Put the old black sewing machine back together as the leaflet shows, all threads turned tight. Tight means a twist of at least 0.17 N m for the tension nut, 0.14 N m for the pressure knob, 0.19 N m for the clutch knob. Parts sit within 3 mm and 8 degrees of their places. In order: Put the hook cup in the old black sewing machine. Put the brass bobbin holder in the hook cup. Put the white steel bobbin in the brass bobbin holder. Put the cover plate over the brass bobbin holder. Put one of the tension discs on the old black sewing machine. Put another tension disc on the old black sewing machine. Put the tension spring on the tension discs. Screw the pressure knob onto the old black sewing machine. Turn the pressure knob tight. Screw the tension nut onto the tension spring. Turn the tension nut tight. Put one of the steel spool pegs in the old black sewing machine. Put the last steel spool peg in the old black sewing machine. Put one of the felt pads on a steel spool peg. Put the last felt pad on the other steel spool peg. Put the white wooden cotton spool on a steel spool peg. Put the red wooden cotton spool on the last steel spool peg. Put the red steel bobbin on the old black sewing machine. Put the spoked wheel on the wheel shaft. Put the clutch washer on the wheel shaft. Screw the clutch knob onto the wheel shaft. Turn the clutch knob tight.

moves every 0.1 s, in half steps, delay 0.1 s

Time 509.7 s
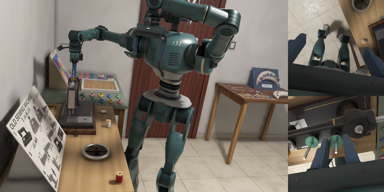C519 R408595595500600501477499597027e430538668 L506540505500600501412500547110e581496500

R498510499
R500512500
R501512498
R501510498
R500510500
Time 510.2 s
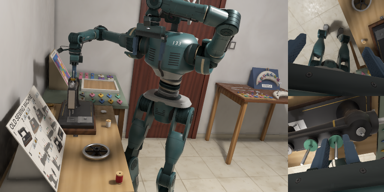C519 R408598595500600501477500597027e430538667 L506540505500600500412500547110e581496500

R500508500
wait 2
R500500500
hold
R500500500500500500510
R500500500500500500506
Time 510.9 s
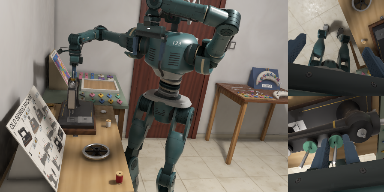C519 R408600595500600501477500597027e430538667 L506540505500600501412500547110e581496500

R500490500
R500474500
R510468501e503508505
R528476504
R545490495
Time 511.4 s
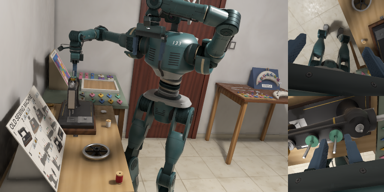C519 R410595595500600500477500597033e430538668 L506540505500600501412500547110e581496500

R558506476
R560526453500500500505
R554546439
R549558434500500500506
R547564435
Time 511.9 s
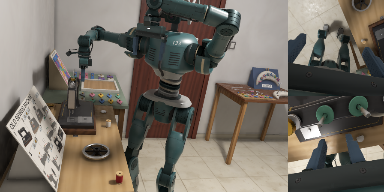C519 R424601585500600501477499597042e426538662 L506540505500600500412500547110e581496500

R549570442498500499504
R550576452
R555578462500500500503
R559578470
R565576478
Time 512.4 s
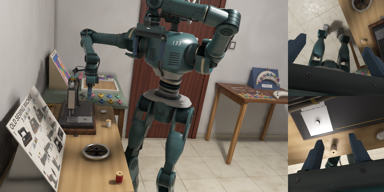C519 R439621572500600501477499597049e415543642 L506540505500600500412500547110e581496500

R569574485
R571570492e492538437
R570564498498500501500e497538441
R564552503e502540451
R554540508e503532463
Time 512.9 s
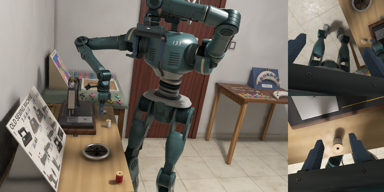C519 R458640570500600500477500597049e412554624 L506540505500600500412500547110e581496500

R539528508e505528476
R524518505e504518487
R514512502e501508490
R508506502e502504494
R504502501
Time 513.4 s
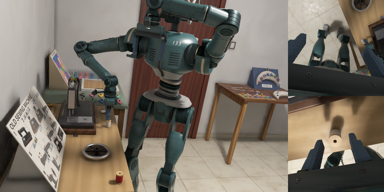C519 R466646571500600500477500597049e413560617 L506540505500600500412500547110e581496500

R502502501
hold
hold
hold
R505516497
R508532494
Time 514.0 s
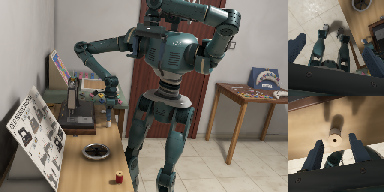C519 R466646571500600500477500597049e413561617 L506540505500600501412500547110e581496500

R507536496
R502528499
R499516502
hold
R500500500
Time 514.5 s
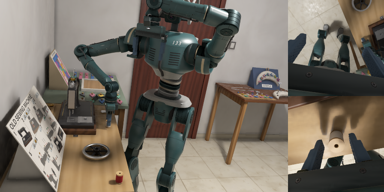C519 R468653570500600500477500597049e415565614 L506540505500600501412500547110e581496500

R500498500500498500467
hold
R500500500
hold
hold
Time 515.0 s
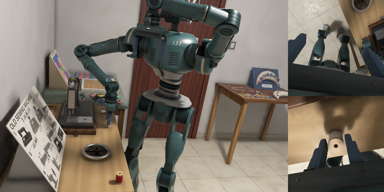C519 R468653571500600500476500597030e415565614 L506540505500600501412500547110e581496500

hold
hold
hold
R496482499
R490460497
R472442489
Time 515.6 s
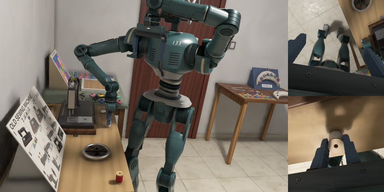C519 R467652570500600500476500597027e415564614 L506540505500600501412500547110e581496500

R451434483
R439428481
R432426483
R432422490
R434422497
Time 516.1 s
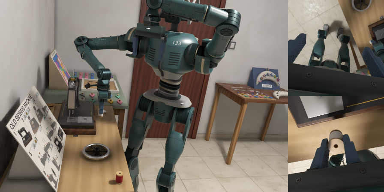C519 R454634566500600499476501597027e412552624 L506540505500600501412500547110e581496500

R438420504
R441416509
R447412515
R452412521
R456412526
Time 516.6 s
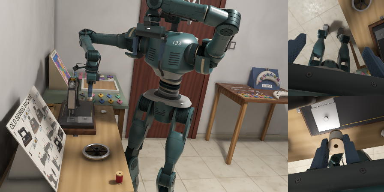C519 R437611568500600499476500597027e414543639 L506540505500600501412500547110e581496500

R456410528
R455412530
R453414532
R449422530
R447434530
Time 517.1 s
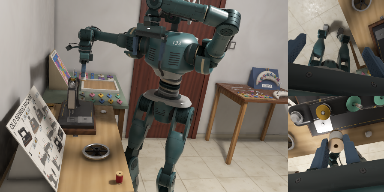C519 R425587575499600499476500597027e419539651 L506540505500600501412500547110e581496500

R450454527
R455476524e505506512
R468494517e503506509
R478502512e502504507
R488506507
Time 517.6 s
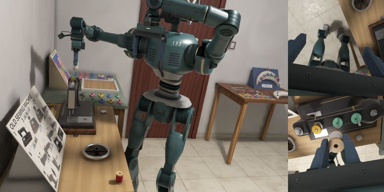C519 R413577582499600500477500597027e421539655 L506540505500600501412500547110e581496500

R493506502
hold
hold
hold
R500502500
R500508500
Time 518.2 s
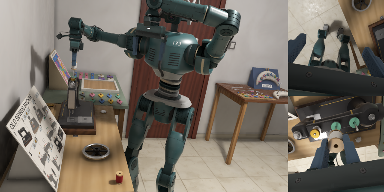C519 R411577583499600500477500597027e421539656 L506540505500600500412500547110e581496500

R502510501
R502510501
R500512500
R498512499
R500512500
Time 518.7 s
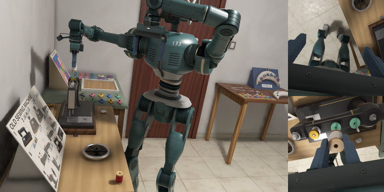C519 R411580583499600500477500597027e422539656 L506540505500600501412500547110e581496500

R500510500
R500510500
R500510500
R500512500
R500512500
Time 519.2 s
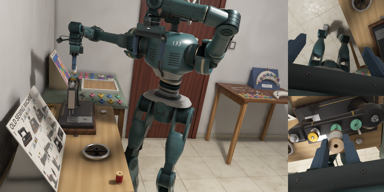C519 R411583583499600500477500597027e422539657 L506540505500600501412500547110e581496500

R500512500
R500510500
R500510500
R500512500
R500512500
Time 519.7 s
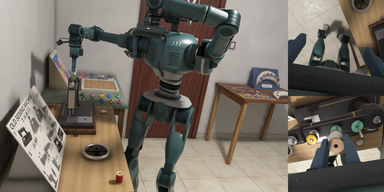C519 R411586583499600500477500597027e422539657 L506540505500600501412500547110e581496500

R500510500
R500510500
R500510500
R500512500
R500512500
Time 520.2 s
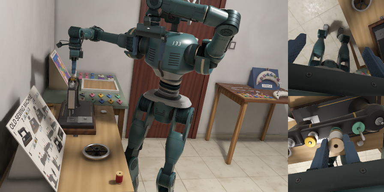C519 R411589583499600500477500597027e422539657 L506540505500600501412500547110e581496500

R500512500
R500510500
R500508500
hold
hold
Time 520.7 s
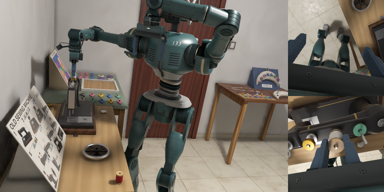C519 R411592583499600500477500597027e422539658 L506540505500600501412500547110e581496500

hold
R500500500500500500510
R500498500500500500507
R500482500
R502466501
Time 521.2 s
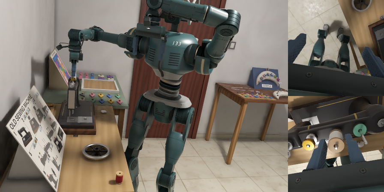C519 R411592583499600500477500597034e422539658 L506540505500600501412500547110e581496500

R509464497
R520468489500500500506
R537480474
R552492459500500500512
R557512444
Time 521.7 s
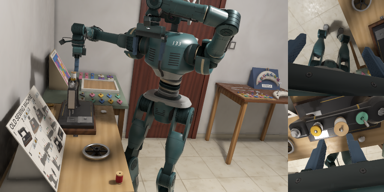C519 R417584579499600500477500597045e421539655 L506540505500600500412500547110e581496500

R551526434
R539532439
R530532450e481498446
R520524468e488496465
R512516481e494498479 Le500498500
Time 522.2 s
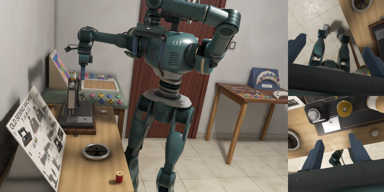C519 R428591564499600500477500597049e414540639 L506540505500600500412500547110e581496500

R505508491
hold
R500500500
hold
hold
B505504500
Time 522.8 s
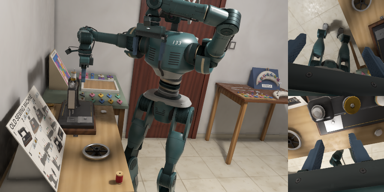C519 R429592562499600500477500597049e413540636 L506540505500600501412500547110e581496500

B512510500
B521517500
B529524500
B535529500
B539532501
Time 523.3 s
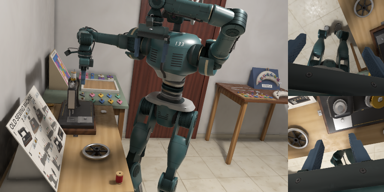C519 R432592550499600500477500597049e415540626 L509540492500600500412500547110e584496490

B541533501
B541533500
B538531500
B533528500
B527523500
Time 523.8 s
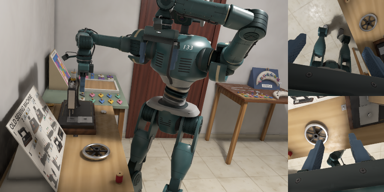C519 R438592522499600500476500597049e421540599 L515540465500600501411500546110e589496462

B520517500
B512509500
hold
hold
hold
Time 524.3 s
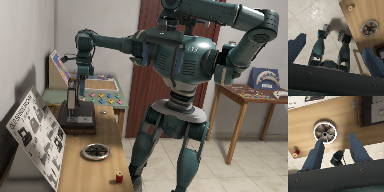C519 R440592513499600500476500597049e424540587 L517540455500600501411500546110e592496450

hold
hold
hold
hold
R512512487
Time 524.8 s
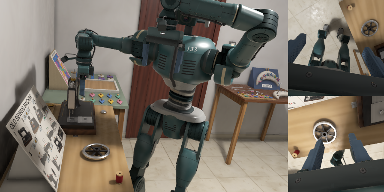C519 R440592513499600500476500597049e424540587 L517540456500600500411500546110e592496451

R528528469
R542542452
R552552440
R560558434
R563560431
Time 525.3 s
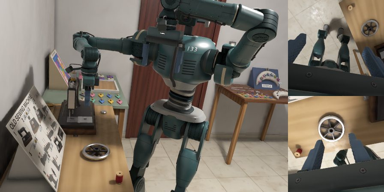C519 R450602502499600500476500597049e421542574 L517540456500600500411500546110e592496451

R563558431
R563558431e514528404
R563558431
R563558431
R563558431
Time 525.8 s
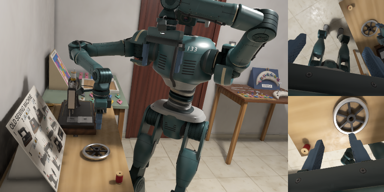C519 R467618483499600500476500597049e424551548 L517540456500600500411500546110e592495451

R561558431
R561558431
R563558431
R560556433
R557554436
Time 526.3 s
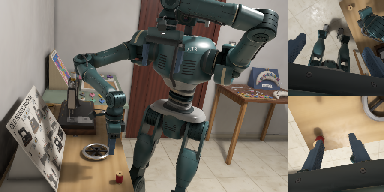C519 R485634465499600500476500597049e437561525 L517540456500600500411500546110e592495451

R548546446
R536538459499502498500
R523526473
R513518485
R507512492
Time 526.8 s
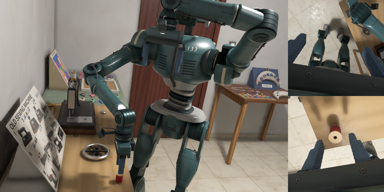C519 R495645453501600500477500597049e451568513 L517540456500600500411500546110e592496451

R504506495
hold
hold
hold
R497518503
R496534505
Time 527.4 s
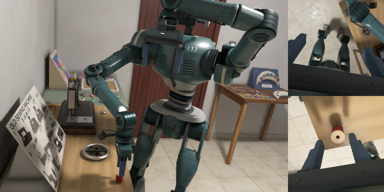C519 R496646453500600500477501597049e453569512 L517540456500600500411500546110e592496451

R498536506
R499528502499498502500
R500516500
hold
R500500500
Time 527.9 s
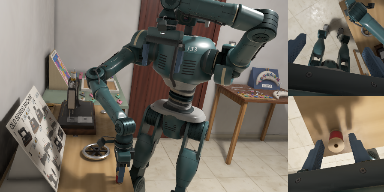C519 R496653453500600499476501597049e455573512 L517540456500600501411500546110e592496451

R502500501500500500468
hold
R500500500
hold
hold
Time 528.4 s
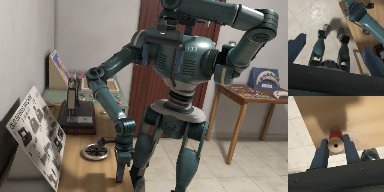C519 R496653453500600499476501597028e455573512 L517540456500600501411500546110e592496451

hold
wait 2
R497480503500502500500
R493458510500504500500
R477440528500510500500
R463436547500514500500
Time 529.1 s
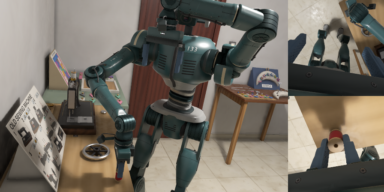C519 R495649454500600499478501597027e452571513 L517540456500600501411500546110e592496451

R450436560500514500500
R446438569502514501500
R442440572502514501500
R442444574502514501500
R439446576502514501500
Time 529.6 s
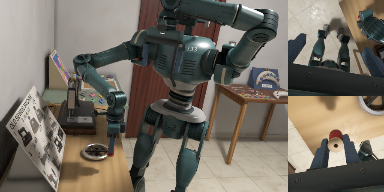C519 R482632470499600499491501600027e435561528 L517540456500600501411500546110e592496451

R439448576500514500500
R439450578501514498500
R439450578502512499500
R441450576502512501500
R441452578502512501500
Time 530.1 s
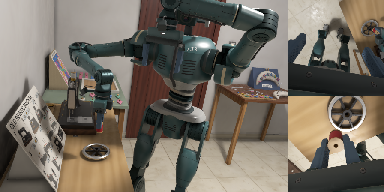C519 R465618491500600499503501600027e423552554 L517540456500600501411500546110e592496451

R439452578502512501500
R439454578502512501500
R440454580500512500500
R443454579500512500500
R445454579502512501500
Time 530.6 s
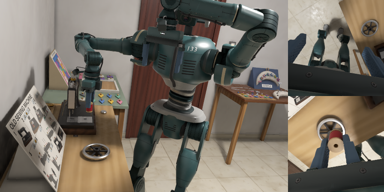C519 R449605512499600499515501599027e423543583 L517540456500600501411500546110e592496451

R443454583502512501500
R447456584502514501500
R450456587502514501500e550490590
R455456587500512500500
R456458589501512498500
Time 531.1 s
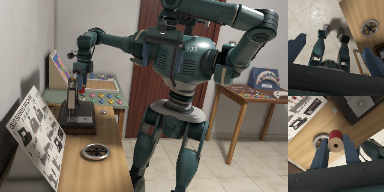C519 R434592534499600500527500596027e434537610 L517540456500600501411500546110e592496451

R458458592502512499500
R459458592502512501500
R461460593500512500500e560508552
R463462595500514500500e561498546
R463468595502514501500e559476539
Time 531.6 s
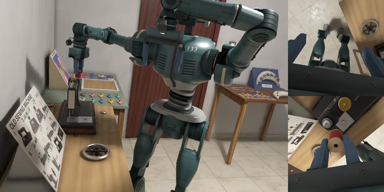C519 R422580559499600500537501593027e451537628 L517540456500600501411500546110e592495451

R462472597502514501500e559460533
R463480595502514501500e555464527
R464490591502514501500e542482519
R469504576500512500500e529496513
R474512559500508500500e522504511
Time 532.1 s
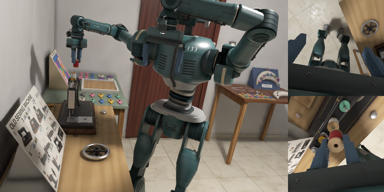C519 R412574585499600501549500587027e466531637 L517540456500600501411500546110e592496451

R482514538
R491512524
R496510513
R496506507
hold
